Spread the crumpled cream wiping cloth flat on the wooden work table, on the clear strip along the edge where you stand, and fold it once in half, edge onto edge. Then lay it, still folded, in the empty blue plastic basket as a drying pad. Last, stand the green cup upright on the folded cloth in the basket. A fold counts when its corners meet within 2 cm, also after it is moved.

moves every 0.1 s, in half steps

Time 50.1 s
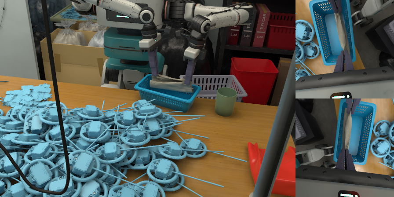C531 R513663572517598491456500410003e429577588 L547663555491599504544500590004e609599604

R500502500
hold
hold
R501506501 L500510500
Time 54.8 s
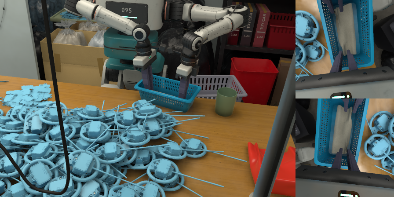C531 R507676559516599496456503410018e427588584 L541676543495600506544497590018e599598590

hold
hold
hold
hold
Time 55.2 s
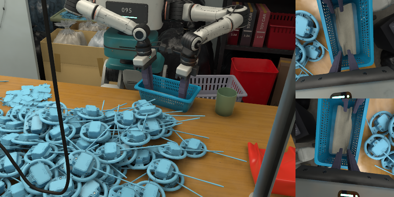C531 R507676559516599496456503410018e427588584 L541676543496600506544496590021e599598590

R503504506 L502504507
R506510511501500499500 L506510514
R508518512503500500500 L509518517503500500500
R506524511504498498500 L508526515504500498500
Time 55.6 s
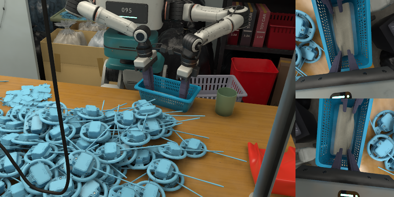C531 R508679562516599498457505410018e428590584 L543678546496600507544495590021e600599591

R503528506 L503528508504500498500
R499526499503500497500 L497526497
R498522493 L494524489501500499500e485498484
R495518490503500500500 L495520487503500497500
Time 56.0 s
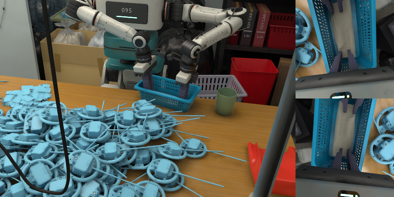C531 R508684561517598499457507410018e428594583 L542684546497600509544493589021e599600589

R495514490 L495514487
R495510493501500499510 L497512492503500500507
R499506499500500500500 L499510499500500500500
R502506504499500501520 L503510506499500501517
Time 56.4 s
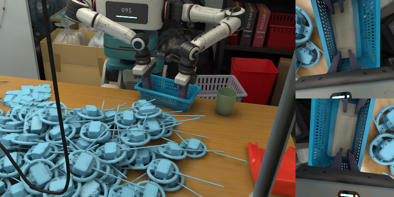C531 R507685560518598500457508410022e428595583 L541685544497600510544492589037e597600587

R503506508497500503500 L506510508497500503500
R503506508496500502516 L508510512497500503510
R505506510496500502500 L508510515499500501500
R506506511499502501509 L509510514500500500509
